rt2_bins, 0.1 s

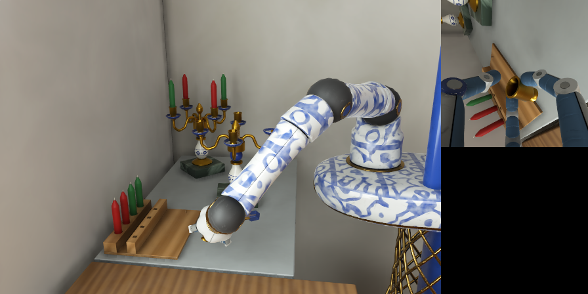R 490 275 879, 33 -76 -56, 22 64 -74, 31, tips 0 -30 147, 19 7 144, -19 7 145. Base. Camera 258 1178 1395, 21 -93 -30, -98 -21 -3

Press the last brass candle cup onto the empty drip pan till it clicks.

0 125 125 127 112 148 141 226 128 128 128 128 128 128 128 128 128 128 128 128
